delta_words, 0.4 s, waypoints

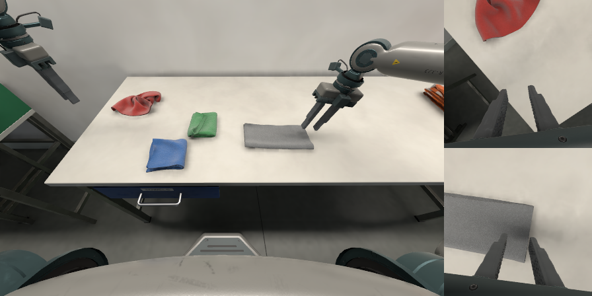R 358 417 437, -14 99 1, 99 14 -4, 41. L -543 307 466, 0 100 1, 87 0 -50, 39. Base. Head 0 52. Camera 1288, 0 79 61, 100 0 0

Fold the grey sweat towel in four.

R right 3 down 57 away 4 tipaway 0 L right 0
